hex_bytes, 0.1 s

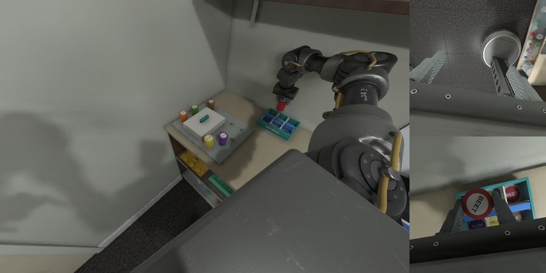R 462 482 677, 38 88 29, 70 -7 -71, 49. L -467 265 -87, 0 100 0, 83 0 56, 110. Base. Head -34 50. Camera 633, 0 77 64, 100 0 0

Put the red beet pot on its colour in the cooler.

7C59418168377DF809968800800800800800800000800800800800800
